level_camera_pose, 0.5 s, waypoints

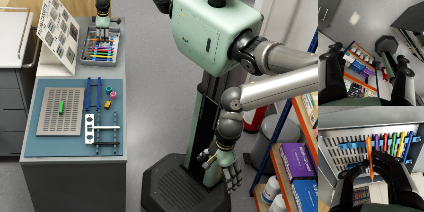R -209 1424 1811, 0 99 -12, -1 -12 -99, 6, tips 0 -13 144, 23 11 147, 0 11 146, -23 10 147. L 263 1136 781, 0 100 0, -68 0 74, 126, tips 0 76 145, 23 -74 147, 0 -74 147, -23 -74 147. Base. Camera 1487, 5 73 68, 100 -6 0
R448856703500599488499488401006t500500500i500500500m500500500r500500500 L566784445500600500432500574126t500500500i500500500m500500500r500500500 B500500500

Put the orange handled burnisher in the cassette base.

R448856703500599488499488401000t500510496i500495498m500495498r500495498
